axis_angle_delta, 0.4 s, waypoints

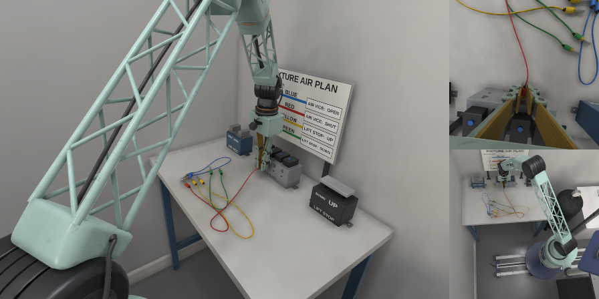R 464 -726 904, 0 0 -100, 100 0 0, 13. Camera -235 -86 1485, 74 -47 -48, -54 -84 0

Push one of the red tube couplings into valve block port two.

position: 0.0 0.1 0.1; rotation: 0.99 -0.11 0.05 0.1; gripper: 2.7
